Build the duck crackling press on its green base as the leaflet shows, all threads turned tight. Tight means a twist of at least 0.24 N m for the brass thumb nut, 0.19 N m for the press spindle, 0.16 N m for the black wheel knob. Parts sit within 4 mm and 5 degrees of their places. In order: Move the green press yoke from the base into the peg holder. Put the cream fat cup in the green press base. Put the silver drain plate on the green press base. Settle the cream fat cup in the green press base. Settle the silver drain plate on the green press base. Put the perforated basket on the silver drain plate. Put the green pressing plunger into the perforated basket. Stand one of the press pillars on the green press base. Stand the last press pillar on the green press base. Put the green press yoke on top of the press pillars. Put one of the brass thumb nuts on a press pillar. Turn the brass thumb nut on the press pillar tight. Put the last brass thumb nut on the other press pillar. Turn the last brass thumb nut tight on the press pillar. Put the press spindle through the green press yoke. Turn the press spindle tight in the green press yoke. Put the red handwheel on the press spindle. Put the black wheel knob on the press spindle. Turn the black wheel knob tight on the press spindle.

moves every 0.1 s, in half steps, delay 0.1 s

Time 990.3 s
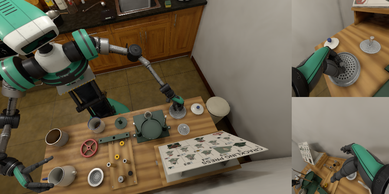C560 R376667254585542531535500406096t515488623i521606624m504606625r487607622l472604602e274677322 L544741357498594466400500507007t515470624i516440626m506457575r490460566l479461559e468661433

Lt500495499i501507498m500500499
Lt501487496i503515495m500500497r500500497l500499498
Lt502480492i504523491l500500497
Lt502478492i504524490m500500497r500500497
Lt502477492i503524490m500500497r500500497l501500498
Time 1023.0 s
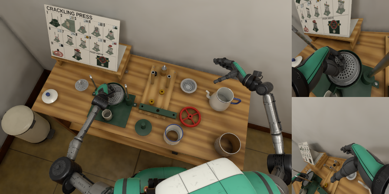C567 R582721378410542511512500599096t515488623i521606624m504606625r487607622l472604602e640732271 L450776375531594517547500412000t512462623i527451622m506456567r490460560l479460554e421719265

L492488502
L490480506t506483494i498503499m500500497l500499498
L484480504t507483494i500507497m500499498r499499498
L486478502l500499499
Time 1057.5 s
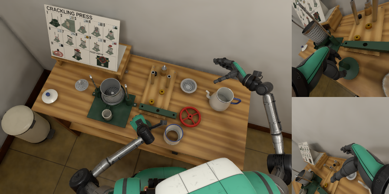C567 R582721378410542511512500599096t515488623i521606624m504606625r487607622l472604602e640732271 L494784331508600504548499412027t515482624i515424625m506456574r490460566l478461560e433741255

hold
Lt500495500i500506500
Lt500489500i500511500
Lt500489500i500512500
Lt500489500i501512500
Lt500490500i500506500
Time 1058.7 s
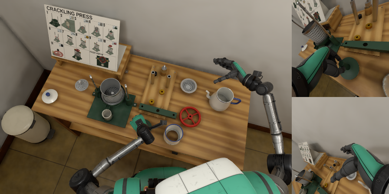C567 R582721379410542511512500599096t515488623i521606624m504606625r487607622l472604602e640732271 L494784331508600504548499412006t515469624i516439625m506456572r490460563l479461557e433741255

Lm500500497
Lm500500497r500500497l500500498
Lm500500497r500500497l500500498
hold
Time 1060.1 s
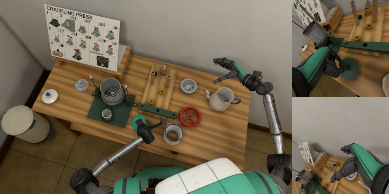C567 R582721379410542511512500599096t515488623i521606624m504606625r487607622l472604602e640732271 L494781331509600504548499412007t515469624i515439625m506455563r490457556l478458551e434741255

L456390526
L438386534
L430392538e466452520
L428400538500500502500e468450518
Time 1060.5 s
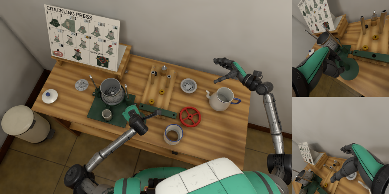C567 R582721379410542511512500599096t515488623i521606624m504606625r487607622l472604602e640732271 L484760337509600504548499412007t515469624i515439625m506455563r490457556l478458551e430735259

L426400540e472454516
L424402538e476456514
L420408540
L420422552
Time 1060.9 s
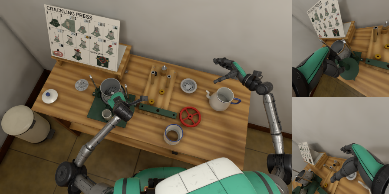C567 R582721379410542511512500599096t515488623i521606624m504606625r487607622l472604602e640732271 L469741345508600504548499412007t515469624i515439625m506455563r490457556l478458551e424726262

L422440568502500502500
L434468580
L450490584
L466506578
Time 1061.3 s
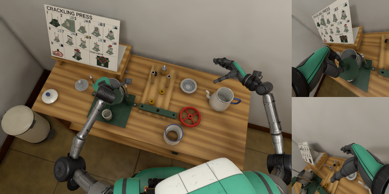C567 R582721379410542511512500599096t515488623i521606624m504606625r487607622l472604602e640732271 L454731360508600503548499412007t515469624i515439625m506455563r490457556l478458551e424720268

L478510566
L486510550
L492508534
L496502520
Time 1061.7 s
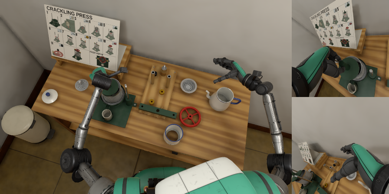C567 R582721379410542511512500599096t515488623i521606624m504606625r487607622l472604602e640732271 L449734373508600503548499412007t515469624i515439625m506455563r490457556l478458551e429720275

L500500510
hold
hold
hold
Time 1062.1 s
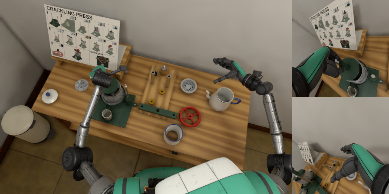C567 R582721379410542511512500599096t515488623i521606624m504606625r487607622l472604602e640731271 L449735376508600504548500412007t515469624i515439625m506455563r490457556l478458551e430720277

hold
hold
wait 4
L502494496
L504498496
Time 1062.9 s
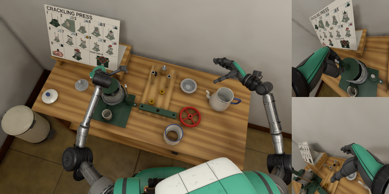C567 R582721379410542511512500599096t515488623i521606624m504606625r487607622l472604602e640732271 L449735375507600504548500412007t515469624i515439625m506455563r490457556l478458551e430720277

L506500496
L506500498
L504500498
L502502498
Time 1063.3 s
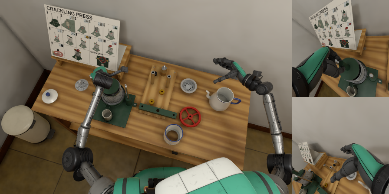C567 R582721379410542511512500599096t515488623i521606624m504606625r487607622l472604602e640732271 L450736375507600504548500412007t515469624i515439625m506455563r490457556l478458551e430720277

L502504498
L500504498
L500504498
L500504498
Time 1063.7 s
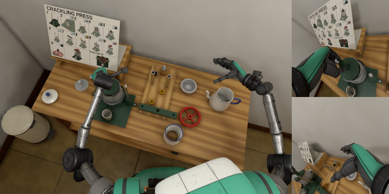C567 R582721379410542511512500599096t515488623i521606624m504606625r487607622l472604602e640732271 L450739375507600504548500412007t515469624i515439625m506455563r490457556l478458551e430721276

L502502498
L502504498
hold
L500498498
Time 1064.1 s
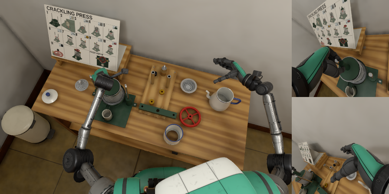C567 R582721379410542511512500599096t515488623i521606624m504606625r487607622l472604602e640732271 L450741375507600504548500412007t515469624i515439625m506455563r490457556l478458551e430722276

hold
hold
hold
L500506498
L500522498
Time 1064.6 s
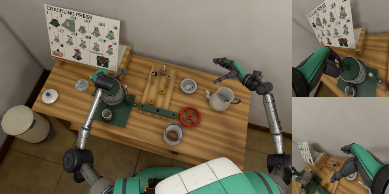C567 R582721379410542511512500599096t515488623i521606624m504606625r487607622l472604602e640732271 L450741375507600504548500412007t515469624i515439625m506455563r490457556l478458551e430722275

L500540500
L500546502e498512488
L500546500e498510490
L500538498e500510490
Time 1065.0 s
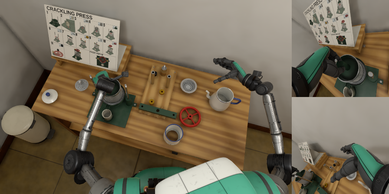C567 R582721379410542511512500599096t515488623i521606624m504606625r487607622l472604602e640732271 L450749376507600504548500412007t515469624i515439625m506455563r490457556l478458551e430724274

L500526498e502508492
L500514498e502506496
L500504498e500502498
Le498500500
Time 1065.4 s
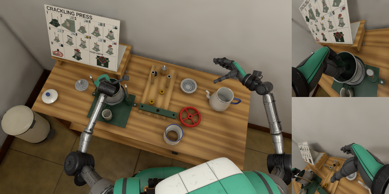C567 R582721379410542511512500599096t515488623i521606624m504606625r487607622l472604602e640731271 L450757376507600504548500412007t515469624i515439625m506455563r490457556l478458551e431726272

hold
hold
hold
hold
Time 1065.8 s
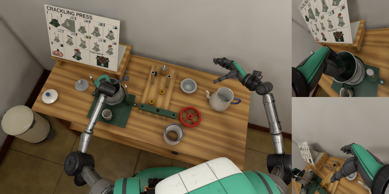C567 R582721379410542511512500599096t515488623i521606624m504606625r487607622l472604602e640732271 L450757376507600504548500412007t515469624i515439625m506455563r490457556l478458551e430727272

hold
L502498500
L502500500
L500502498
L500502498
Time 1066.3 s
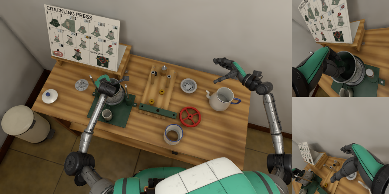C567 R582721379410542511512500599096t515488623i521606624m504606625r487607622l472604602e640732271 L450758376507600504548500412007t515469624i515439625m506455563r490457556l478458551e431727272

L500502498
L500494498
hold
hold
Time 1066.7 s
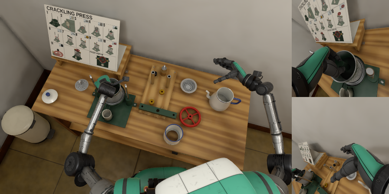C567 R582721378410542511512500599096t515488623i521606624m504606625r487607622l472604602e640732271 L450758376507600504548500412007t515469624i515439625m506455563r490457556l478458551e431727272

hold
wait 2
Lt504471488
L502498500t502485496i503515495
Lt500501500i500499500
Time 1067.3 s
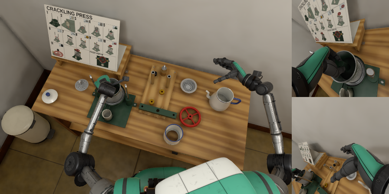C567 R582721379410542511512500599096t515488623i521606624m504606625r487607622l472604602e640732271 L449758376507600504548500412007t515469624i515439625m506455563r490457556l478458551e431727272

hold
Lt500501500i499498500
L500500498t500501500i499499500
Lt500502500i499497500
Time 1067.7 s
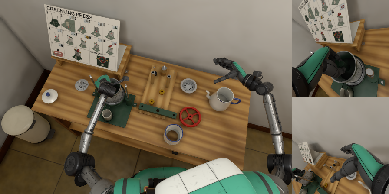C567 R582721378410542511512500599096t515488623i521606624m504606625r487607622l472604602e640732271 L450758376507600504548500412011t515471624i515437626m506455563r490457556l478458551e431727272

Lt500508500i500492500m500500502r500501502l500500502
Lt500509500i500491500m500501507r500502506l501502505
Lt500506500m500501505r500502504l501503505
Lm500501508r500503504l501502505
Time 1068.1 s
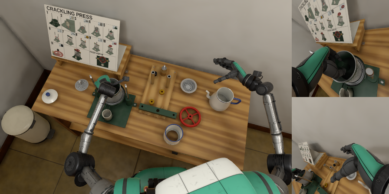C567 R582721378410542511512500599096t515488623i521606624m504606625r487607622l472604602e640732271 L450758376507600504548500412020t515478624i515430626m506455565r490458558l478459553e431727272

Lr500502504l500500503
Lm500500505l500500502
Ll500500502
Lr500499502
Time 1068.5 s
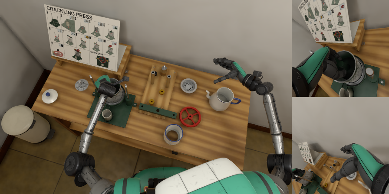C567 R582721378410542511512500599096t515488623i521606624m504606625r487607622l472604602e640732271 L450758376507600504548500412024t515480624i515427626m506456573r490461564l478460558e431727272

hold
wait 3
L500500502
L498500502
hold
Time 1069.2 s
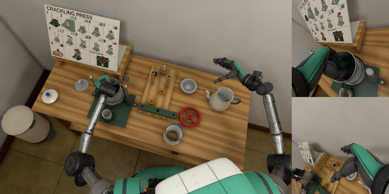C567 R582721378410542511512500599096t515488623i521606624m504606625r487607622l472604602e640732271 L450759376507600504548500412024t515480624i515427626m506456574r490460566l478461559e431727272

hold
L500498500
L500488498
L502474496
L500452494
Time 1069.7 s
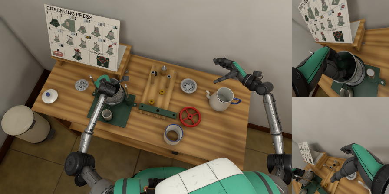C567 R582721379410542511512500599096t515488623i521606624m504606625r487607622l472604602e640732271 L449758376507600504548500412024t515480624i515427626m506456574r490460566l478461559e431727272

L496436490500500498500
L482442484504502486500
L466454476510506472500
L446458466516510454500
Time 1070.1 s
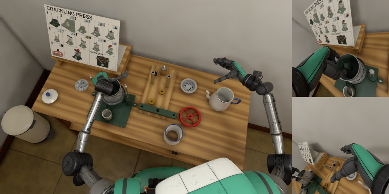C567 R582721379410542511512500599096t515488623i521606624m504606625r487607622l472604602e640732271 L448747374511599505548500412024t515480624i515427626m506456574r490460566l478461559e428724272

L432452460522510442500
L424454460524510436500
L424464464526512436500
L424480468526512436500
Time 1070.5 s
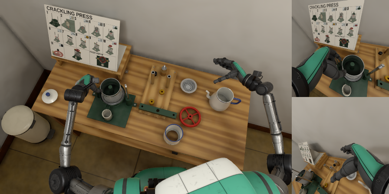C567 R582721378410542511512500599096t515488623i521606624m504606625r487607622l472604602e640732271 L437737367547587516540495409024t515480624i515427626m506456574r490460566l478461559e419723256

L424496468526510436500
L424510468524510436500
L424522470524512438500
L434524474522512444500
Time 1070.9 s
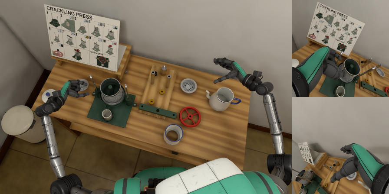C567 R582721378410542511512500599096t515488623i521606624m504606625r487607622l472604602e640732271 L423734361581553524531496405024t515480624i515427626m506456574r490460566l478461559e421729250

L446524478518510454500
L462518484512506466500
L474512488508504476500
hold
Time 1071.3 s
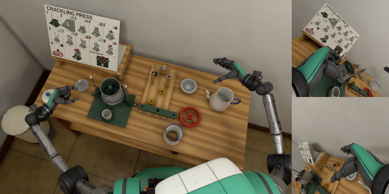C567 R582721379410542511512500599096t515488623i521606624m504606625r487607622l472604602e640732271 L411738356595519523523500403024t515480624i515427626m506456574r490460566l478461559e425731258

hold
L500500498500500500500
hold
L500500500
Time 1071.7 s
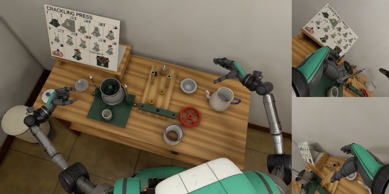C567 R582721378410542511512500599096t515488623i521606624m504606625r487607622l472604602e640732271 L410738355597514522522500402024t515480624i515427626m506456574r490460566l478461559e425730260

B502506500
B505516500
B508527500
B511537500
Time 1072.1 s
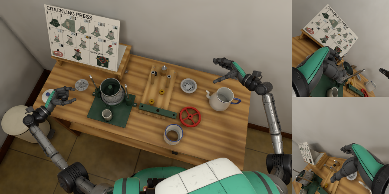C567 R580721379410542511512500599096t515488623i521606624m504606625r487607622l472604602e638732272 L408737356596514522522500403024t515480624i515427626m506456574r490460566l478461559e422730261

B515547500
B517555500
B518560500
B520564500
